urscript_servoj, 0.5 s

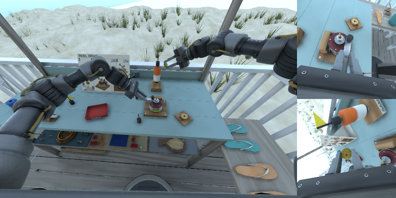R joints 110 29 -118 73 -17 33 -167, 724 -107 282, 31 75 -58, -35 -47 -81, 26. L joints 79 28 -71 92 -65 13 -118, 555 32 150, -3 -71 -71, -100 5 0, 17. Torso joints 718. Base. Camera 131 2 576, 70 1 -72, 2 -100 0
servoj([1.9205, 0.4991, -2.0541, 1.2693, -0.2954, 0.5690, -2.9099]) # right
rq_move(194) # right
servoj([1.3713, 0.4856, -1.2311, 1.6033, -1.1346, 0.2253, -2.0604]) # left
rq_move(216) # left
set_torso([0.718])
set_base([0.000, 0.000, 0.0000])

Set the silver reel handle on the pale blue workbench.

rq_move(223) # right
servoj([1.3094, 0.6007, -1.3172, 1.3936, -1.1116, 0.3668, -2.3802]) # left
rq_move(233) # left
set_base([0.000, 0.000, 0.0004])
